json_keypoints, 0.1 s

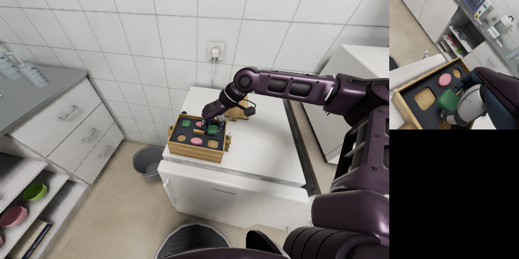R 444 -133 122, 0 -9 -100, 11 99 -9, 20, tips 13 16 105, 13 60 105, 5 37 53, -8 34 48, -18 34 44. Base. Camera 127 -15 510, 63 -11 -77, -17 -99 0
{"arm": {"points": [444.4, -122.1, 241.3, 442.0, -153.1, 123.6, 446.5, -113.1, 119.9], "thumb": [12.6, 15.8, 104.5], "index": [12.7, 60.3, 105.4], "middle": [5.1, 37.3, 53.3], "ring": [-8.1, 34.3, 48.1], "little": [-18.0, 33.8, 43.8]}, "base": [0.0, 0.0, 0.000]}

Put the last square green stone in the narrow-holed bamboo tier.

{"arm": {"points": [417.4, -119.2, 235.2, 414.5, -143.4, 117.0, 417.7, -118.8, 114.6], "thumb": [13.7, 28.2, 102.2], "index": [14.2, 47.9, 102.7], "middle": [5.1, 36.9, 53.6], "ring": [-8.2, 34.0, 48.6], "little": [-17.7, 33.9, 43.8]}, "base": [0.2, 0.0, 0.000]}
